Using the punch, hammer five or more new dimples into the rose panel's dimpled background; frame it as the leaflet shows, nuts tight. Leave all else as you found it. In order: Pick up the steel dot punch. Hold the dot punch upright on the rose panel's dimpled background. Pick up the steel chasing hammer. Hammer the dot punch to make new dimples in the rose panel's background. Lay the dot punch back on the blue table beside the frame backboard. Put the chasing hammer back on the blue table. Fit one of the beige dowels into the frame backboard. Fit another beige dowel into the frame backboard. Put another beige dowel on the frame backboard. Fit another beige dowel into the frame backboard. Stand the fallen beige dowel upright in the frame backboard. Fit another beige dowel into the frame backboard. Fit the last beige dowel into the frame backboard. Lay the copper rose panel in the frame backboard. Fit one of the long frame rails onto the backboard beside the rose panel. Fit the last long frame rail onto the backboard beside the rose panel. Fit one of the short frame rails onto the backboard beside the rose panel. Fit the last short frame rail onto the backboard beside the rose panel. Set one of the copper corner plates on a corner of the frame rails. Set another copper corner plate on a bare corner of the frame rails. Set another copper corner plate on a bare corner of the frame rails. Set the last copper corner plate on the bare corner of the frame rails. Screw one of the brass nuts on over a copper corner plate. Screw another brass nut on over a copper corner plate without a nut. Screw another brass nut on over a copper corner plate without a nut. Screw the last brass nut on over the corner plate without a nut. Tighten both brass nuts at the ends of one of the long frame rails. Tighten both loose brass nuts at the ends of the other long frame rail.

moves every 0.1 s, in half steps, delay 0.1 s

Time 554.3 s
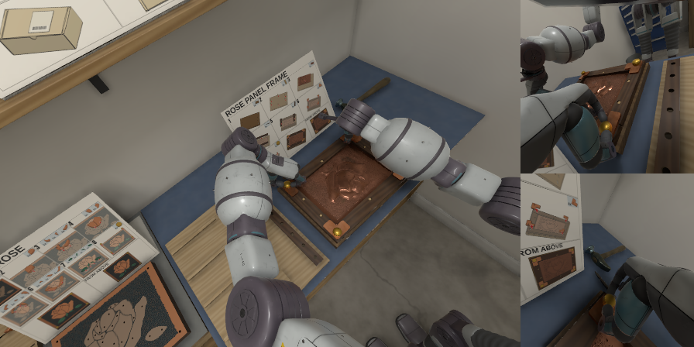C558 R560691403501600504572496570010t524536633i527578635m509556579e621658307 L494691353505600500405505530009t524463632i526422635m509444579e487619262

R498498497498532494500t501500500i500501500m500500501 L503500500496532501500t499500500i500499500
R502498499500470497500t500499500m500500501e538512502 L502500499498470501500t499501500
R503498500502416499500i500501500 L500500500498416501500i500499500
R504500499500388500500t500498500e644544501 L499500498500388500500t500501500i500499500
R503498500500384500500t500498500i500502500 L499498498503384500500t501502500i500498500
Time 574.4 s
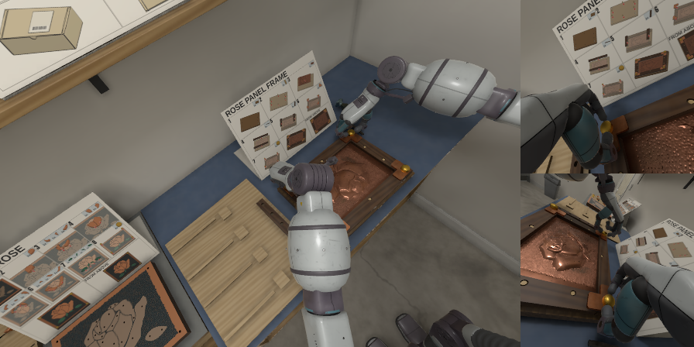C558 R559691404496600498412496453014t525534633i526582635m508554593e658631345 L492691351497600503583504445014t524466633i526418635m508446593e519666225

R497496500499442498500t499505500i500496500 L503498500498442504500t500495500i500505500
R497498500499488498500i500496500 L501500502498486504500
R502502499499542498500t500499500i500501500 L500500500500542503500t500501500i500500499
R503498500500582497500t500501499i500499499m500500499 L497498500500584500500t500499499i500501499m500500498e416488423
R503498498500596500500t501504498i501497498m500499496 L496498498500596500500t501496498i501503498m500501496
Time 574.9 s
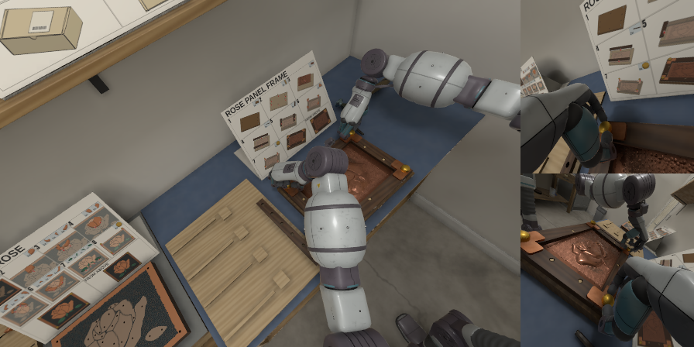C558 R559691405497600497418496442011t524536633i526581635m508554593e659631344 L493691352495600502589505455012t524465633i526420635m508446593e516665224

R502496499500594503500t501505498i501495498 L496496501502592499500t501495498i501505498
R502498499500588503500m500500496e579546449 L498498504503588498500t501494498i501505498m500500496e404454444
R503500500501584502500t501506498i500496499m500500496 L500498503502586496500t500495499m500500496
R502502499501582502500t501505499m500500496 L500498503502582496500m501500496
R502500499501580502500m500500496 L500498503502580496500t500495499i501505499m501500496
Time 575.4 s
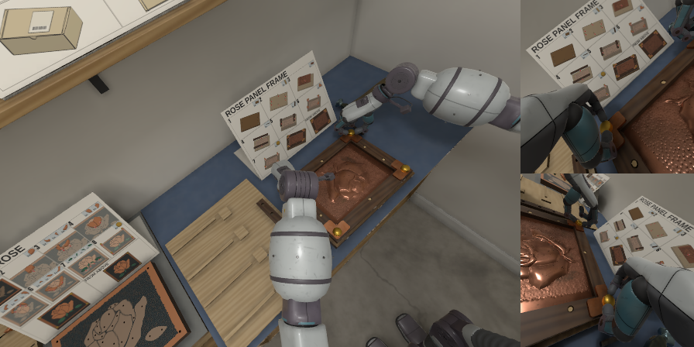C558 R559691405497600500402497522008t524537632i526578634m508554586e678642333 L492691352497600504527505404009t525463632i526421634m508446587e492653211

R502502499503580500500i501496499m500500496e504550448 L500498503502580496500m500500496
R502502499503580500500t501505499i501495499m500500496 L498500504502580496500
R500502497503580500500m500500496 L498500504499580496500t500494498i500505498m500500496
R500502497502580499500 L500500503499580496500e480464554
R500502500502582499500i501494498m500502498 L500500503500582497500
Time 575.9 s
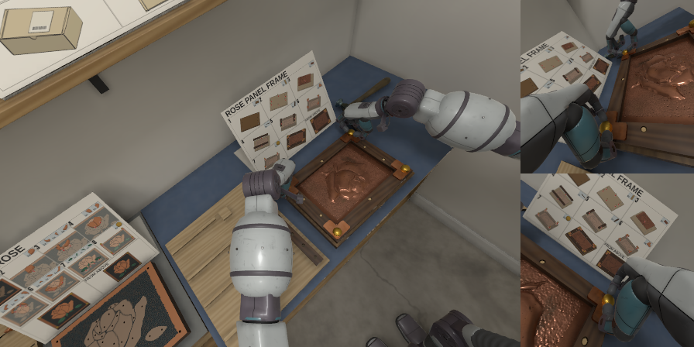C558 R560690404497600503443495582008t524538633i526579635m508554580e672655319 L493691353501600504455504411009t525463633i526422635m509446581e479639218

R499504498502588496500 L501500504500588497500m500498499
R500504497502596496500 L501500504499594498500
R500504497500602497500e376518467 L502500503497600500500
R499502498500608497500 L505500504497608500500
R499502498501614494500 L505500504497614500500
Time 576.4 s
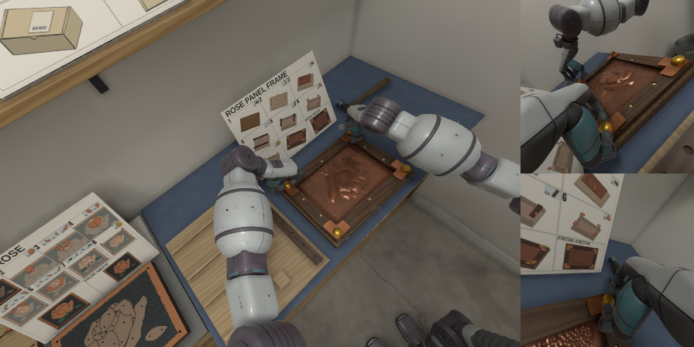C558 R560690404499600504526496596009t525538633i527578635m508556579e642662309 L493691353504600502403505477010t524463633i526421635m509444579e483629245

R498502497501616494500e347462498 L504500502497616500500
R496502495499598496500t500504499i500497499 L504498502497598502500t500497499i500503499
R498502497499556496500t500501500i500499500 L504498502497556502500t500499500i500501500
R499502498499502496500t501500500i500501500 L504498502497502502500t500501500i500499500
R503502500500442497500t500499500 L503500500498442501500
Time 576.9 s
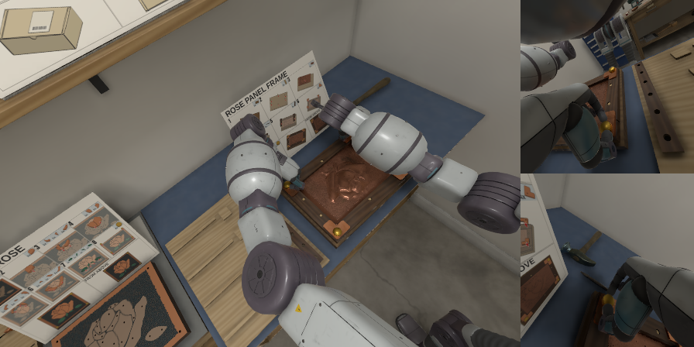C558 R560690403504600503586496551010t524537633i527578635m508556579e618656308 L494691353505600498414505551010t525463633i526421635m509444579e491619266

R504502502502400499500t500499500i500501500e630544499 L500500500498400501500t500501500i500499500e450552395
R504500502501384502500t500499500i500501500 L496500498500384500500t500501500i500498500
R501496502500386503500t500498500i500502500e653516517 L497496500504386499500t500502500
R502498503500392503500t500497500 L497496500504392499500
R502500503500398503500t500498500 L497498500503398498500
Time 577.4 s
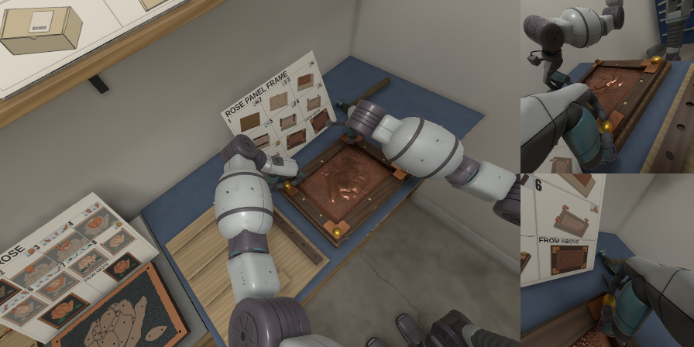C558 R560691404502600505512495599014t524534633i526581635m508556579e654662312 L493691353503600500407503463014t524466633i526419635m509444579e480633235

R501500502499406506500t499500500m500499504 L497500500505406496500i500499500m500501505
R498498501499412506500t500501500m500500507e596460544 L499500498506414498500m500500507e517550411
R500498503498426504500i499501500m500500507 L499498498504428499500m500500507
R502498503498458504500m500500508 L502500499503458500500m500500507
Rm500499506 Lm500501506
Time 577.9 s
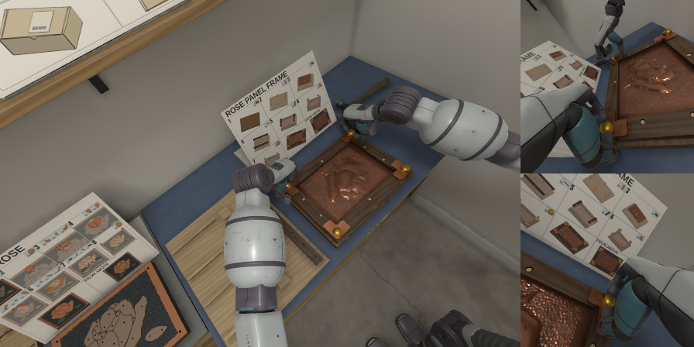C558 R560690405499600505439495579015t524534633i526582635m508555586e674653322 L493691353502600504459504409015t524467633i526418635m509445586e482642216

Rm500499505 L500504500503498500500m500501505
Rm500500503
L500498500
R500500500
Re482520479
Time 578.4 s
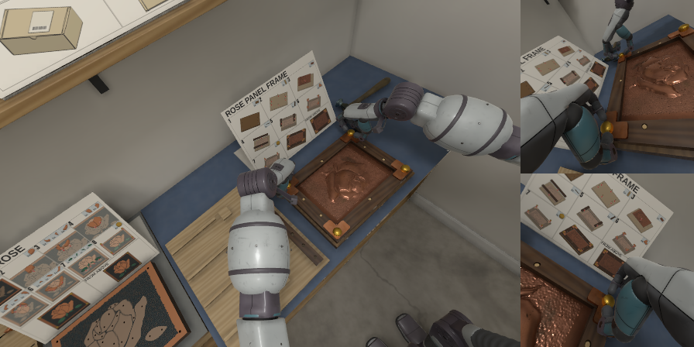C558 R560691405497600504437495578014t524534633i526583635m508554592e674653321 L493691353502600505462506408014t524467633i526418635m509446592e482643215

Re463538460
Re456542453
Re453536453
Re450532452
R501500502e447530452
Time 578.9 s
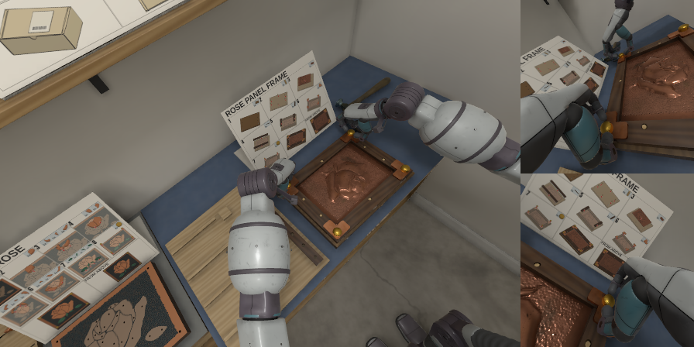C558 R559690405497600504437495578014t524534633i526583635m508555592e663663310 L492690353502600506462506408014t524467633i526418635m509446592e482643215

R501504502502500499500e446530453
Re443524455
R500500500e440520455
Re437516457
Re446512463
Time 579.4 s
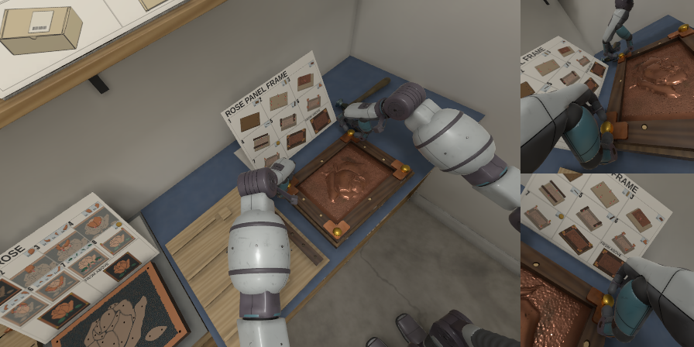C558 R560691405496600504437495577014t524534633i526583635m508555592e647669298 L492690353502600505462506408014t524467633i526418635m509446592e482643215

hold
hold
hold
hold
hold
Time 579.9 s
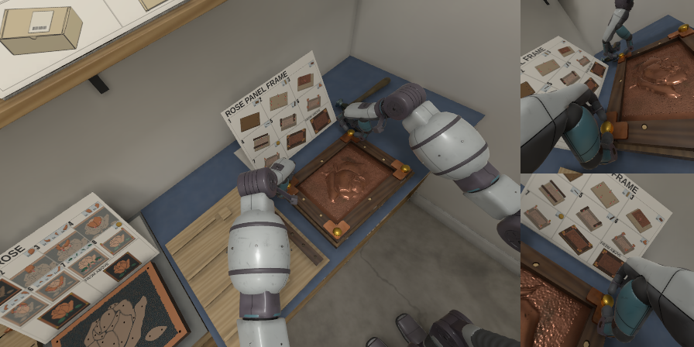C558 R560691405497600504437495577014t524534633i526583635m508555592e644670295 L493691353502600505462506408014t524467633i526418635m509446592e482643215

R497500500500466500500 L499502498500466500500e517522483
R497502500500432500500 L498502497498432501500
R502500503500418500500e545464579 L502502496500418500500
R501498504498412501500 L504498499501412502500e576564492
R497500502497406502500 L503502498501406502500
